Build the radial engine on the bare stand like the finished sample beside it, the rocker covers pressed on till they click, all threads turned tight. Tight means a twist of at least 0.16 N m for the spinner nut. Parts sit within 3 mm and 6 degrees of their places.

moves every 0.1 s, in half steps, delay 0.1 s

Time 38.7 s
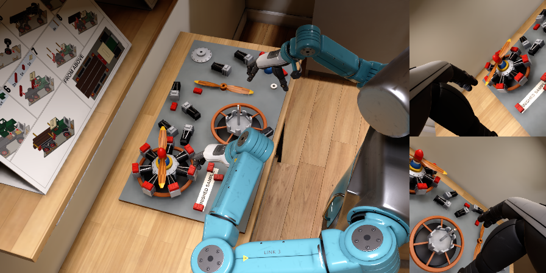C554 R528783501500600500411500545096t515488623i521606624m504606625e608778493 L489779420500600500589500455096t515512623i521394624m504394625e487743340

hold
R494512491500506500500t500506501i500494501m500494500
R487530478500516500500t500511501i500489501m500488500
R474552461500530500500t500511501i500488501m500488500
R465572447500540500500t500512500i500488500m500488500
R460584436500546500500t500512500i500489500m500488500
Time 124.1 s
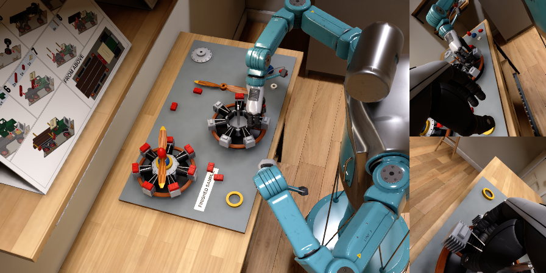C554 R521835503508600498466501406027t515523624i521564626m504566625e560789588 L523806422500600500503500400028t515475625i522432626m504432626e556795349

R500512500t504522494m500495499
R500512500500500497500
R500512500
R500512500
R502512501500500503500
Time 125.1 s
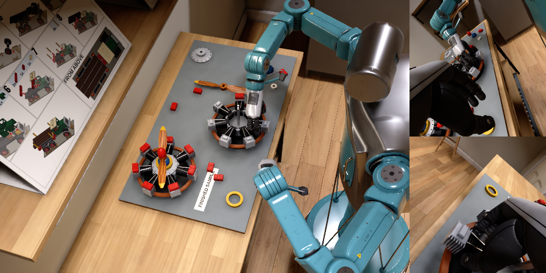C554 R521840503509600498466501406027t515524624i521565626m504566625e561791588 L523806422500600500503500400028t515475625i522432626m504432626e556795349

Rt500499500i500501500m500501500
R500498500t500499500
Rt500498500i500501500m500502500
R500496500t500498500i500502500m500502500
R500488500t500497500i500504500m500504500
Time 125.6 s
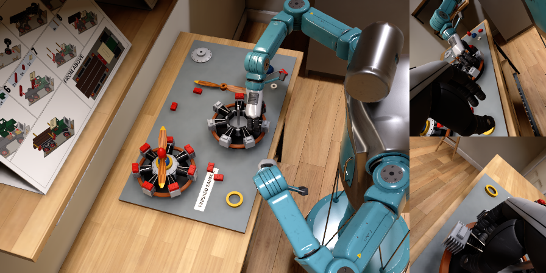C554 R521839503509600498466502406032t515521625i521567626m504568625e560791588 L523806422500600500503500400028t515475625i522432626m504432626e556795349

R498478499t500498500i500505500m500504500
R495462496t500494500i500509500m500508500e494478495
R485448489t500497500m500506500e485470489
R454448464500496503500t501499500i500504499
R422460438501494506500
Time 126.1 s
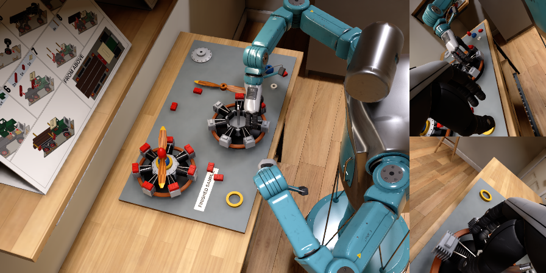C554 R517829500509600498467501406045t515516625i521576626m504576625e556786585 L523805422500600500503500400028t515475625i522432626m504432626e556795349

R403474422502492507500
R399486421502494507500
R399498421500494507500
R401514422500494507500e445504393
R407540427500494507500
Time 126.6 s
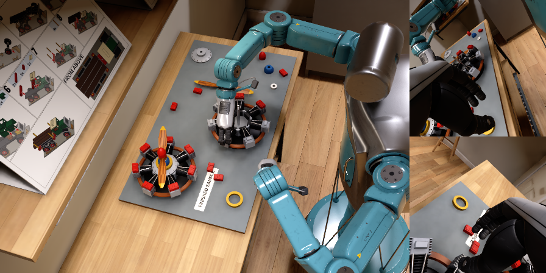C554 R493826482505600500472501404044t515517625i521576625m504576625e541785564 L523805422500600500503500400028t515475625i522432626m504432626e556795349

R418560435500494507500
R448572459501496506500
R475568484
R491544499
hold
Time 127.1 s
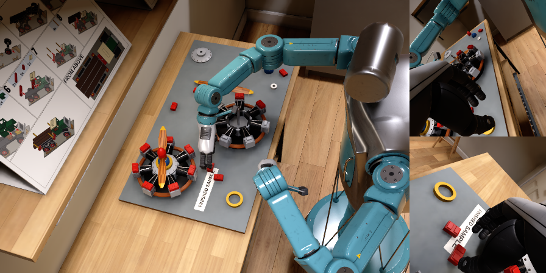C554 R479841470501600500476501403044t515517625i521576625m504576625e533793543 L523806422500600500503500400028t515475625i522432626m504432626e556795349

R500502500
hold
hold
R500520500499500502500
R500540500498498503500
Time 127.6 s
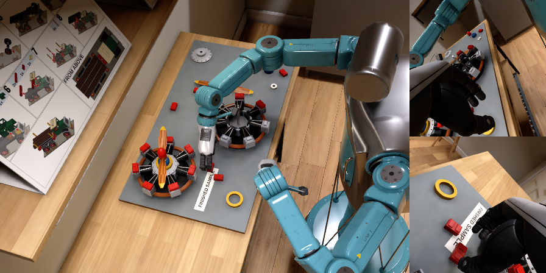C554 R479843470500600500476500403044t515517625i521576625m504576625e533794543 L523805422500600500503500400028t515475625i522432626m504432626e556795349

R502548501
R499540502t500504500i500498500m500497500e501514498
R500528500t500506500i500496500m500495500
R500516500t500506500i500496500m500495500
Rt500505500i500496500m500495500
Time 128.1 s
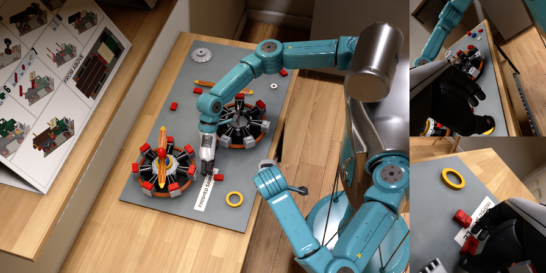C554 R479851470500600499476499403037t516521625i521574625m504573625e534798543 L523806422500600500503500400028t515475625i522432626m504432626e556795349

R500502500t500504500i500496500m500495500
Rt499504500i500496500m500495500
Rt499500500i500496500m500499500
Ri500499501
Rt501508498i500497499m500497499
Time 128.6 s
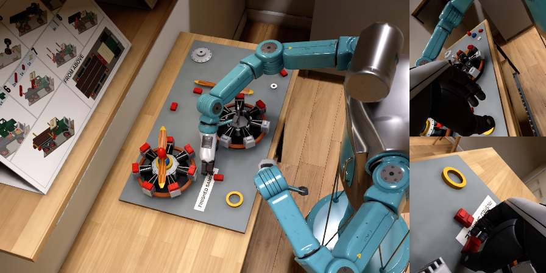C554 R479852470500600499476499403030t515524625i521569626m504569626e534799543 L523806422500600500503500400028t515475625i522432626m504432626e556795349

Rt502516496i499493498m500494498
Rt502522494i499489497m500492498
Rt502520494m501492497
R500486500i500488497
R500460500t501519495
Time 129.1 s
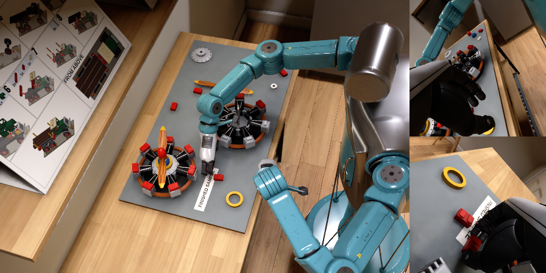C554 R479851470500600499477499403027t516527624i521569625m504568625e534798543 L523806422500600500503500400028t515475625i522432626m504432626e556795349

R510430507
R524406515500502500500
R546400529
R568412542500502500500e524448579
R584436554500502500500e535456590
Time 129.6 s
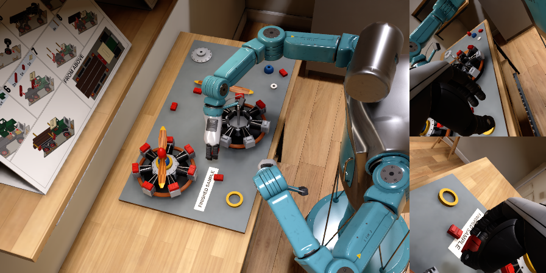C554 R488829476499600499475499403027t516527624i521568625m505568625e537787556 L523806422500600500503500400028t515475625i522432626m504432626e556795349

R597456561501502498500
R603474566501504498500
R605490567
R605502567500502497500
R606514565500502497500e575504580
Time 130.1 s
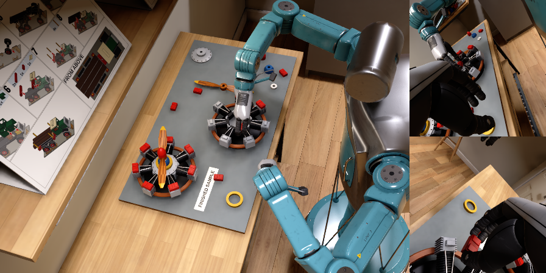C554 R511823491498600500473499404027t516527624i521568625m505568625e548783576 L523806422500600500503500400028t515475625i522432626m504432626e556795349

R589526555500502497500e570506566
R560536537
R533534519
hold
hold
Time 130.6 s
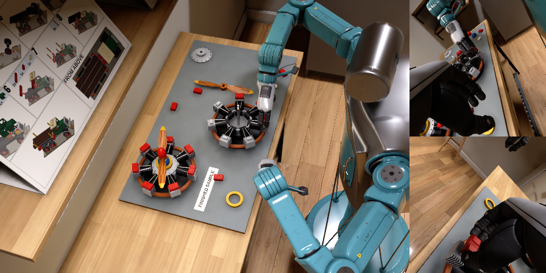C554 R528829501499600500472499404027t516527624i521568625m505568625e563785590 L523806422500600500503500400028t515475625i522432626m504432626e556795349

hold
hold
hold
R499500502
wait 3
R500508500499500502500
R499514502499498502500
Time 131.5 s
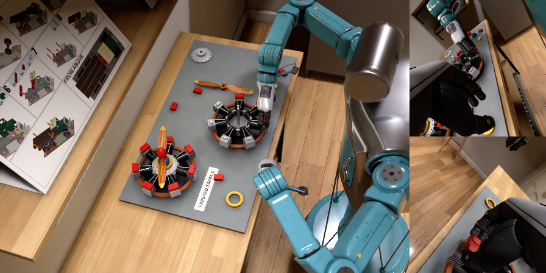C554 R528830502499600499472499404027t516527624i521568625m505568625e563786591 L523806422500600500503500400028t515475625i522432626m504432626e556795349

R500516503499498502500
R502514501
R501512498
R500510500
hold
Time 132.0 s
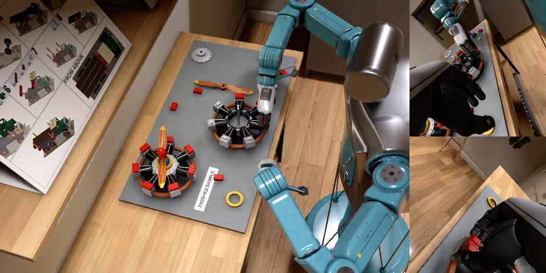C554 R528833502498600499473498404027t516527624i521568625m505568625e564788591 L523806422500600500503500400028t515475625i522432626m504432626e556795349

R500502500
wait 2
R500500500t500510498i500494499m500496499
Rt499500500i500500501m500499500
R500500500t500499500i500501500m500501500
R500498500t500499500i500502500m500502500
R500494500t500498500m500502500
R500488500t500498500i500503500m500503500
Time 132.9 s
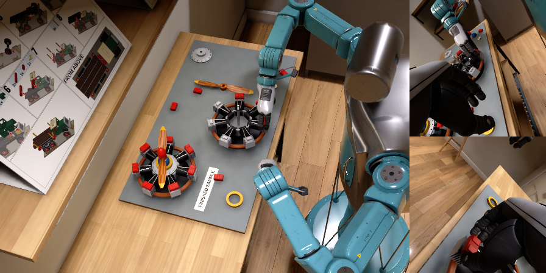C554 R528833502498600499472498404031t516524625i522570626m505570626e564787591 L523806422500600500503500400028t515475625i522432626m504432626e556795349

R500480500t500495500i500505500m500504500
R498476499i500503500
R493480485501500498500
R490490473502500497500
R489500467i499500500
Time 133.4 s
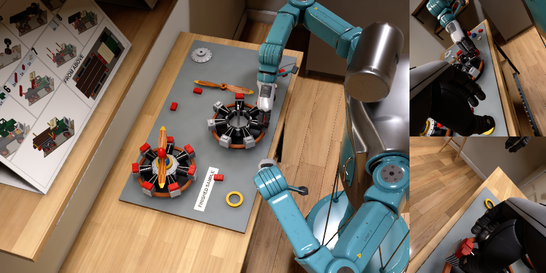C554 R528829501499600499472499404040t516520625i522574626m504574626e562786590 L523805422500600500503500400028t515475625i522432626m504432626e556795349

R490506470
R493510482t499500500
R499514494
R500520500
R502528501e502506501
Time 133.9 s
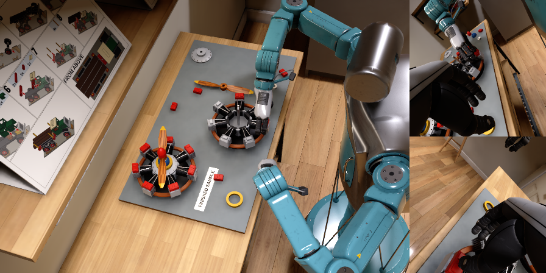C554 R526830495500600500472500404041t515519625i521574626m504574626e557786585 L523805422500600500503500400028t515475625i522432626m504432626e556795349

R500528500
hold
R500526503t500502500
hold
hold
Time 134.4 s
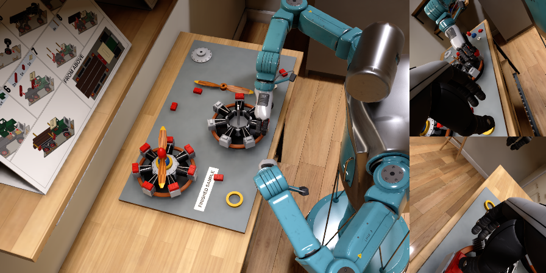C554 R526830495500600502472501404041t515518624i521574626m504574626e556785585 L523806422500600500503500400028t515475625i522432626m504432626e556795349

R500508503t500503501
R501488506i500496500m500496500
R504472518494504501500t500504501
R511462535496510502500t501503499i500496499m500497499
R524470569499520502500t501510498i500493499m500496499
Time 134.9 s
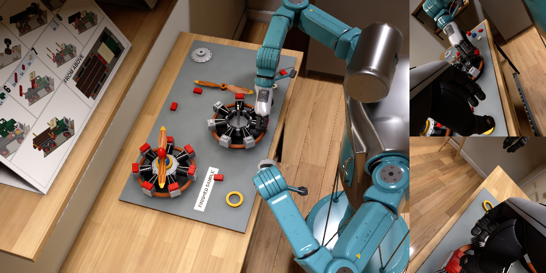C554 R527826498500600500469500405033t515522625i521571625m504571625e560784588 L523805422500600500503500400028t515475625i522432626m504432626e556795349

R531486600500528500500t500501500i500499500m499500500
R538500617500530500500
R540510618498532499500m500501500
R538516617501532498500i500502500
R537520619501532498500t500497500i500503500m500502500
